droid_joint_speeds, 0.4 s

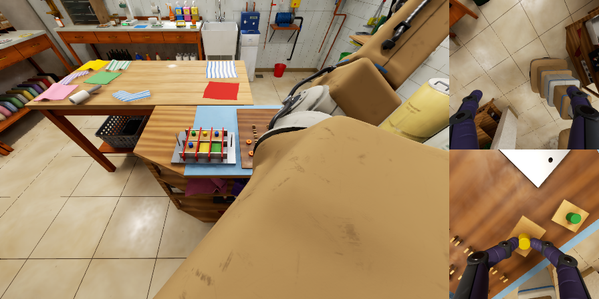R joints 33 130 -107 104 -21 19 -93, -42 -653 82, 0 -1 -100, -96 27 0, 14, tips 0 -15 145, 0 15 146. L joints -18 146 36 110 -69 49 -122, 330 335 340, 0 0 -100, 0 -100 0, 126, tips 0 75 146, 0 -74 147. Torso joints 582. Base. Head -60 50. Camera 52 -69 567, 32 -55 -77, -87 -50 0

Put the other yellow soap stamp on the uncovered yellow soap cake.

[-0.29, 0.40, 0.64, 0.43, -0.26, 0.12, -0.04, 1.00, 0.000, 0.000, 0.000, 0.000, 0.000, 0.000, 0.00, 0.01, 0.00, 0.00, 0.00, 0.00, 0.00, 0.00, 0.000, 0.000, 0.000, 0.000, 0.000, 0.000, 0.000, 0.000, 0.000, 0.000, 0.00, 0.00]
